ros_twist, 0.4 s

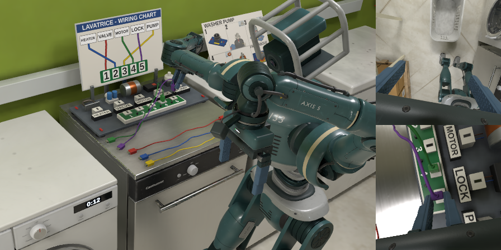R -2 -722 105, 41 7 -91, 17 -99 0, 19. L 418 295 476, 0 0 -100, 0 -100 0, 110. Base. Camera 950 920 1081, -45 -72 -53, -87 49 8

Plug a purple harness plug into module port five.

right_twist: {linear: {x: -0.005, y: -0.002, z: -0.011}, angular: {x: 0.03, y: -0.18, z: -0.02}}
right_gripper: {position: 0.000}
left_twist: {linear: {x: 0.000, y: 0.000, z: 0.000}, angular: {x: 0.00, y: 0.00, z: 0.00}}
left_gripper: {position: 0.110}
cmd_vel: {linear: {x: 0.000, y: 0.000}, angular: {z: 0.000}}
